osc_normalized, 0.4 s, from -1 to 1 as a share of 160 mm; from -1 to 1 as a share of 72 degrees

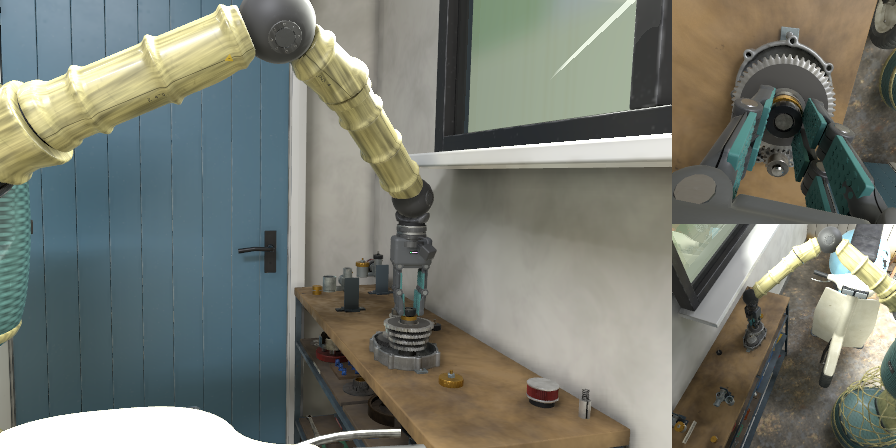R 836 -443 124, 0 0 -100, -81 59 0, 28. Base. Camera -21 -1199 401, 65 76 -9, 76 -65 2

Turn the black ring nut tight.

[0.006, 0.006, 0.005, 0.003, 0.000, 0.000, 0.28, 0.000, 0.000, 0.000]
